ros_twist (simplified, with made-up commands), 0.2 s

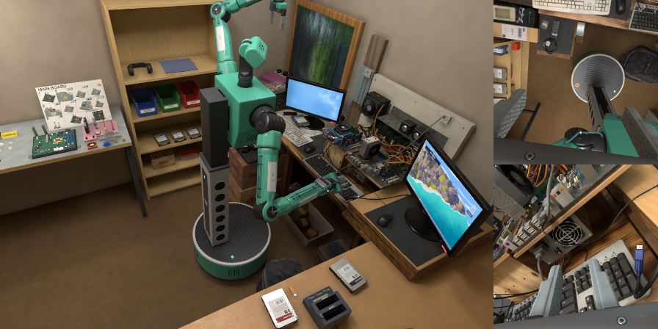R 512 -398 923, 94 17 -29, 0 -87 -50, 30. L 391 313 1587, 0 0 -100, 0 -100 0, 110. Base. Camera -585 -1286 2068, 36 68 -64, 90 -43 5

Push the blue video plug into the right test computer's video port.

right_twist: {linear: {x: -0.046, y: -0.014, z: -0.100}, angular: {x: -0.21, y: 0.04, z: -0.61}}
right_gripper: {position: 0.030}
left_twist: {linear: {x: 0.000, y: 0.000, z: 0.000}, angular: {x: 0.00, y: 0.00, z: 0.00}}
left_gripper: {position: 0.110}
cmd_vel: {linear: {x: 0.000, y: 0.000}, angular: {z: 0.00}}
